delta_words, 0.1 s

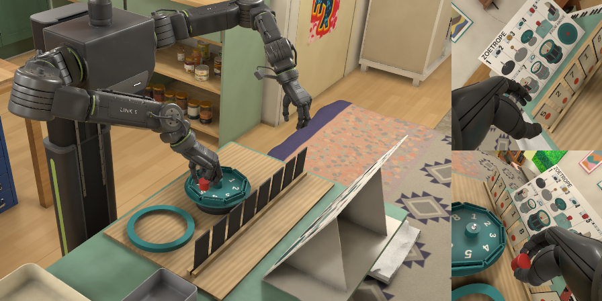R -24 785 1116, -2 100 -1, 100 2 -4, 22, tips 13 22 104, 20 57 105, 5 57 106, -8 36 47, -18 35 43. L 222 747 1368, 0 100 0, -63 0 78, 40, tips 13 -13 105, 20 -65 106, 5 -65 106, -9 -34 55, -18 -33 50. Base. Camera 943, 2 53 85, 100 -4 0

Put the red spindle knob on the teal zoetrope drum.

R right 12 down 1 away 35 tipaway 1 ccw 29 tipright 1 close 15t501515495i499493498m500491497r500499501l500500500 L right 0t500500500m500500500r500500500l500500500 B500500500
